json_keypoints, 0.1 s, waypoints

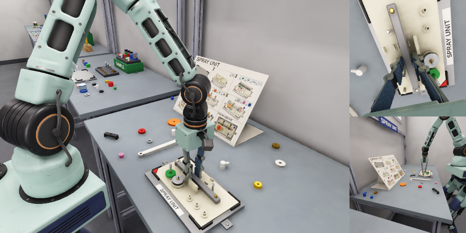R 352 -168 41, 1 1 -100, -97 26 -1, 24. Base. Camera -78 -480 525, 66 59 -47, 66 -75 -1
{"arm": {"points": [350.8, -168.4, 160.6, 373.1, -173.3, 40.8, 330.8, -161.9, 40.4]}, "base": [0.0, 0.0, 0.000]}

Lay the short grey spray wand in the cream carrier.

{"arm": {"points": [350.9, -168.6, 160.8, 374.1, -173.3, 41.0, 330.0, -161.6, 40.7]}}
